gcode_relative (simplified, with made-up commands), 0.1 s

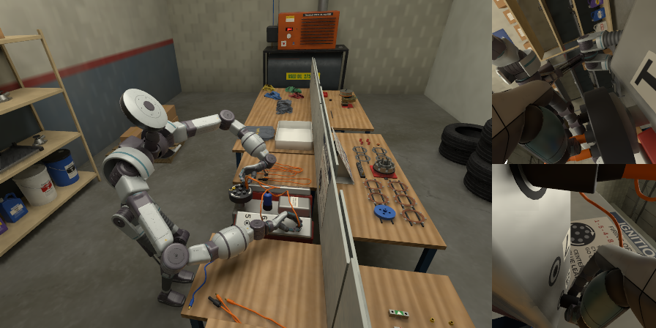R 919 -51 67, 88 4 -48, 23 84 50, 10, tips 20 41 153, 28 76 156, 5 67 153. L 581 204 164, -3 -98 -17, 98 0 -18, 4, tips 18 -47 152, 37 -69 155, 8 -73 157. Base. Camera 875 -1159 1148, -18 84 -52, 98 18 -4

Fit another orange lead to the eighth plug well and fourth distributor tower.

T1 G91 G1 X0.1 Y-0.5 Z1.1 A0.0 B0.0 C0.0 S0.3
T2 G91 G1 X0.0 Y0.0 Z0.0 A0.0 B0.0 C0.0 S0.0
